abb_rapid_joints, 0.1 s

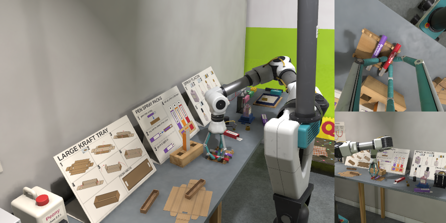R joints 112 56 -120 115 -88 72 137, 444 -211 821, 0 0 -100, -15 99 0, 18, tips 0 -16 200, 12 8 199, -13 8 198. Torso joints 283. Base. Camera -246 899 1621, 62 -68 -39, -76 -65 -5
MoveAbsJ [112.2,56.0,-120.0,114.6,-87.9,71.9,136.9], vmax, fine, tool0;
g_MoveTo 17.8;
Set_thumb [0.0,-16.1,199.5];
Set_index [11.8,8.2,198.6];
Set_middle [-13.0,8.5,198.2];
Set_torso [283.3];
Set_base [0.0,0.0,0.0];

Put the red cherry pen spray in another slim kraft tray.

MoveAbsJ [112.8,55.8,-119.5,114.8,-87.1,72.6,136.6], vmax, fine, tool0;
g_MoveTo 3.2;
Set_thumb [0.0,-11.8,198.5];
Set_index [9.5,5.7,197.7];
Set_middle [-11.0,5.5,198.2];
Set_base [0.0,0.1,0.0];
